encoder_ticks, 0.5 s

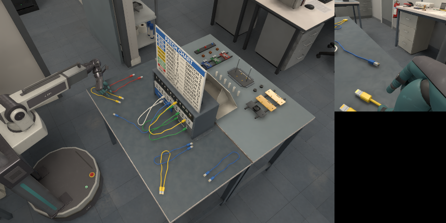R joints -5 80 129 -42 -106 168, 603 -115 61, 25 -52 -82, -90 -44 0, 9, tips 15 27 122, 15 67 123, 7 36 87, -9 31 78, -18 32 70. Torso joints 704. Base. Camera 26 -1199 1400, 44 40 -80, 67 -74 0
1996,2956,129,1565,845,3961,9,15,27,122,15,67,123,7,36,87,-9,31,78,-18,32,70,704,0,0,2048

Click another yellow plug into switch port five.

2053,2943,164,1601,833,3981,9,16,28,122,15,67,123,7,37,87,-9,32,78,-18,32,71,704,0,0,2048
